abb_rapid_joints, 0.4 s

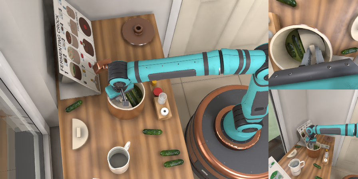R joints -1 7 97 0 76 61, 728 17 908, 0 0 -100, 86 51 0, 16. Camera 711 583 2224, -3 -42 -91, -100 0 4
MoveAbsJ [-1.4,7.3,96.7,0.0,75.8,60.9], vmax, fine, tool0;
g_MoveTo 15.7;

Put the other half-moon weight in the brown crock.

MoveAbsJ [-1.4,7.3,96.4,0.0,76.1,60.9], vmax, fine, tool0;
g_MoveTo 35.7;
